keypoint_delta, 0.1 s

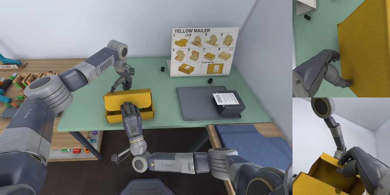R -101 499 336, -33 11 94, -2 -99 11, 12, tips 14 31 126, 21 55 125, 4 61 126, -13 60 122, -28 54 109. L -146 545 484, -50 80 -33, -61 -60 -53, 85, tips 17 3 124, 21 -97 125, 4 -96 125, -12 -96 122, -27 -96 107. Base. Camera 1400, 0 78 62, 100 0 0

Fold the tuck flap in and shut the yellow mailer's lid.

R501491510499553482498521502t501491498i500514500m501510499r501511499l500515500 L501501497501501504497496495t499500500i504510502m500500500r500500500l500499500 B500500500
